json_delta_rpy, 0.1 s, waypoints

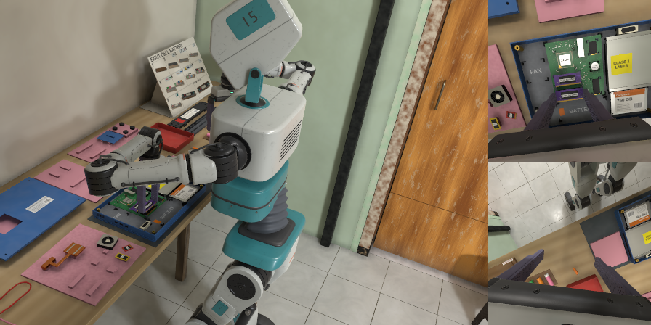R 304 -355 175, 0 0 -100, 55 83 0, 128. L 360 102 46, 0 0 -100, -1 -100 0, 67. Base. Camera -409 1313 1094, 29 -81 -51, -91 -40 12

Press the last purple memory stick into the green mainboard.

{"right": {"position": {"x": 0.2, "y": 0.0, "z": 0.0}, "rotation": {"roll": -0.4, "pitch": 0.0, "yaw": 0.5}}, "left": {"position": {"x": -0.8, "y": -0.6, "z": -9.7}, "rotation": {"roll": -0.1, "pitch": -0.7, "yaw": -0.1}, "grip": 0.44}, "base": {"forward": -0.7, "left": -0.1, "turn_left": 0.0}}
